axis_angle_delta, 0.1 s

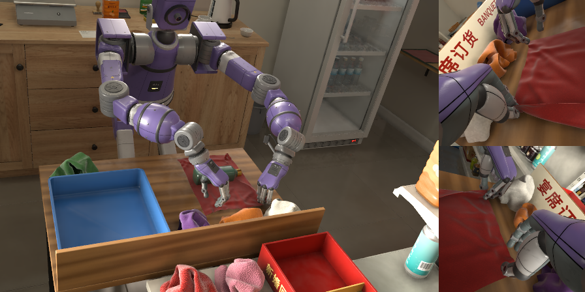R 682 14 44, 0 0 -100, 71 70 0, 29, tips 15 26 123, 21 69 125, 4 71 125, -12 73 121. L 697 189 19, 0 0 -100, -61 79 0, 0, tips 14 -39 125, 19 -50 125, 5 -48 126, -12 -46 122. Base. Camera 1686 -533 927, -75 40 -52, 38 91 16

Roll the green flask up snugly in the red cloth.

right position: 0.3 -0.1 -1.1; rotation: -0.04 0.03 1.00 0.4; gripper: 3.6; thumb: 0.0 -0.4 0.1; index: 0.0 0.3 0.1; middle: 0.0 0.1 0.1; ring: 0.0 0.0 0.0
left position: 0.0 0.0 0.0; thumb: 0.3 -2.1 -0.8; index: 0.0 1.2 -0.5; middle: 0.0 0.6 -0.4; ring: 0.0 -0.1 0.0
base: 0.0 0.0 0.0
